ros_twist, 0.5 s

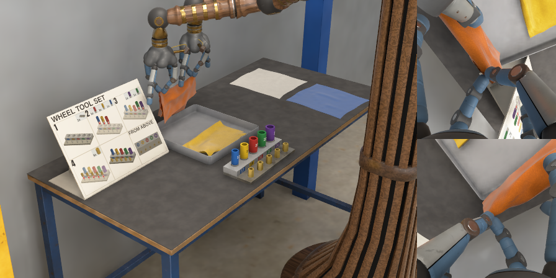R 760 91 199, 0 0 -100, 98 20 0, 0, tips 0 5 177, 116 0 177, 0 18 176, -115 0 177. L 760 292 198, 0 0 -100, -94 -35 0, 0, tips 0 10 177, 116 0 177, 0 -8 177, -116 0 177. Base. Camera -778 1902 1166, 56 -69 -47, -78 -63 0

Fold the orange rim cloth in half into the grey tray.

right_twist: {linear: {x: 0.000, y: -0.002, z: 0.014}, angular: {x: 0.00, y: 0.00, z: 0.00}}
right_gripper: {position: 0.000}
right_thumb: {thumb_x: 0.000, thumb_y: 0.000, thumb_z: 0.000}
right_index: {index_x: 0.000, index_y: 0.000, index_z: 0.000}
right_middle: {middle_x: 0.000, middle_y: 0.000, middle_z: 0.000}
right_ring: {ring_x: 0.000, ring_y: 0.000, ring_z: 0.000}
left_twist: {linear: {x: 0.000, y: -0.005, z: 0.016}, angular: {x: 0.00, y: 0.00, z: 0.00}}
left_gripper: {position: 0.000}
left_thumb: {thumb_x: 0.000, thumb_y: 0.000, thumb_z: 0.000}
left_index: {index_x: 0.000, index_y: 0.000, index_z: 0.000}
left_middle: {middle_x: 0.000, middle_y: 0.000, middle_z: 0.000}
left_ring: {ring_x: 0.000, ring_y: 0.000, ring_z: 0.000}
cmd_vel: {linear: {x: 0.000, y: 0.000}, angular: {z: 0.000}}
